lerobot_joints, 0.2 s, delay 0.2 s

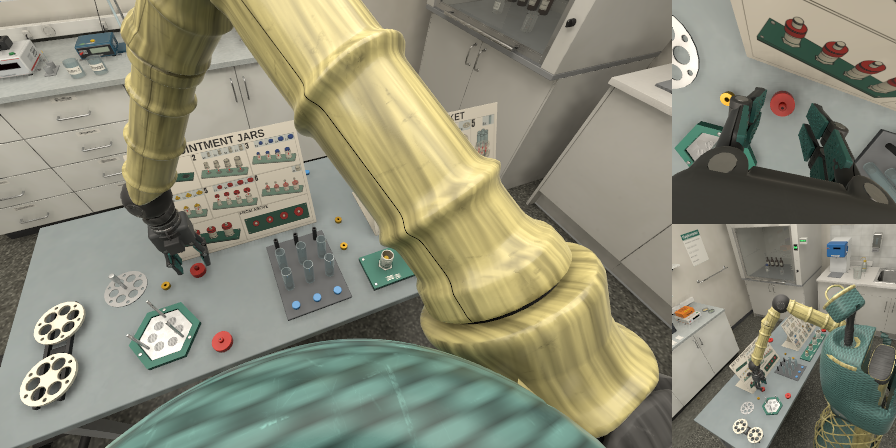R joints 125 -17 33 99 -35 -32 59, 635 184 942, 0 0 -100, 6 -100 0, 55. Torso joints 759. Base. Head -20 51. Camera 122 -25 1602, 59 -21 -78, -34 -94 0
{"j1.pos": 125.2, "j2.pos": -16.6, "j3.pos": 32.7, "j4.pos": 98.5, "j5.pos": -34.9, "j6.pos": -31.9, "j7.pos": 59.3, "grip.pos": 49, "t1.pos": 759.5, "forward.pos": 0.0, "left.pos": 0.0, "turn_left.pos": 0.0, "pan.pos": -19.6, "tilt.pos": 51.3}

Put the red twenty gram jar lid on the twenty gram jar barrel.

{"j1.pos": 124.0, "j2.pos": -16.4, "j3.pos": 32.8, "j4.pos": 98.2, "j5.pos": -36.7, "j6.pos": -31.9, "j7.pos": 60.6, "grip.pos": 49, "t1.pos": 759.4, "forward.pos": 0.0, "left.pos": 0.1, "turn_left.pos": 0.0, "pan.pos": -19.6, "tilt.pos": 51.3}
